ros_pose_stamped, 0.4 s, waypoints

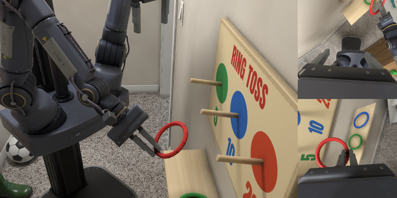R 544 -69 1036, 76 24 -61, -26 -74 -62, 11. L 356 125 1291, 0 0 -100, 0 -100 0, 110. Camera 910 -487 1553, -57 62 -54, 74 68 0
right_pose: {position: {x: 0.5442, y: -0.0687, z: 1.0355}, orientation: {x: -0.858, y: 0.259, z: -0.366, w: 0.251}}
right_gripper: {position: 0.0113}
left_pose: {position: {x: 0.3561, y: 0.1253, z: 1.2910}, orientation: {x: 1.000, y: 0.000, z: -0.001, w: 0.001}}
left_gripper: {position: 0.1100}

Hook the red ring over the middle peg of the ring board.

right_pose: {position: {x: 0.5723, y: -0.1053, z: 1.1007}, orientation: {x: -0.741, y: 0.348, z: -0.410, w: 0.403}}
right_gripper: {position: 0.0005}
left_pose: {position: {x: 0.3560, y: 0.1250, z: 1.2911}, orientation: {x: 1.000, y: 0.000, z: 0.000, w: 0.000}}
